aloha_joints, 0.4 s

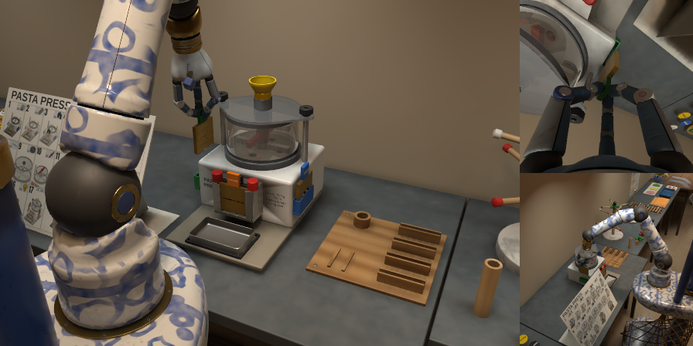R joints 17 28 32 97 -24 52 -53, 569 45 232, 16 -4 -99, 23 97 0, 2, tips 0 -12 144, 5 6 142, -5 6 142. Torso joints 572. Base. Camera -419 -327 654, 85 21 -48, 23 -97 -2
[0.298, 0.496, 0.553, 1.688, -0.415, 0.902, -0.918, 0.02, 0.000, -0.012, 0.144, 0.005, 0.006, 0.142, -0.005, 0.006, 0.142, 0.572, 0.000, 0.000, 0.000]

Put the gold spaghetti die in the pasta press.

[0.264, 0.555, 0.512, 1.741, -0.472, 0.802, -0.871, 0.15, 0.000, 0.012, 0.129, -0.020, -0.011, 0.119, 0.018, -0.011, 0.120, 0.572, 0.000, 0.000, 0.000]
